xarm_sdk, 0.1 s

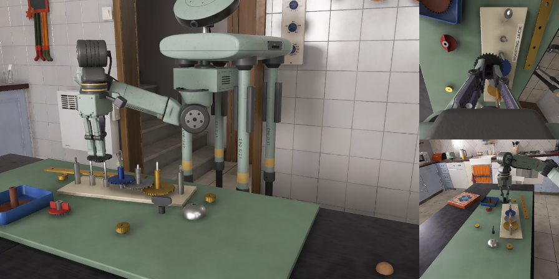R 679 31 148, 1 0 -100, -93 -36 -1, 15. Base. Camera 1258 811 395, -79 -57 -24, -58 81 0
arm.set_servo_cartesian([678.7, 30.7, 147.8, -179.5, 0.0, -68.9])
arm.set_gripper_position(105)
base.move(0.0, 0.0, 0.0)

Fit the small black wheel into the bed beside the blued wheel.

arm.set_servo_cartesian([650.5, 11.6, 146.8, -180.0, 0.1, -69.0])
arm.set_gripper_position(0)
base.move(-0.1, 0.1, 0.0)
